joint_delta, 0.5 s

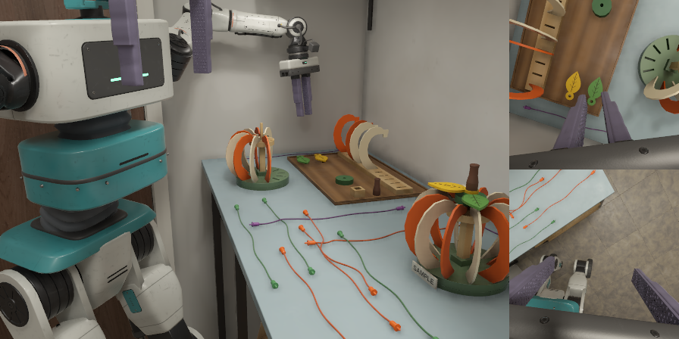R joints 152 34 -123 93 -42 97 -133, 397 -192 404, 0 0 -100, 0 -100 0, 128. L joints 54 120 -68 82 -66 77 -60, 207 703 180, 13 -2 -99, -39 -92 -3, 24. Torso joints 357. Base. Camera 770 -661 459, -46 84 -30, 88 47 -2

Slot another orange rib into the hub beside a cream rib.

R499500500500500500500500 L387341651230418449937500 B500500500
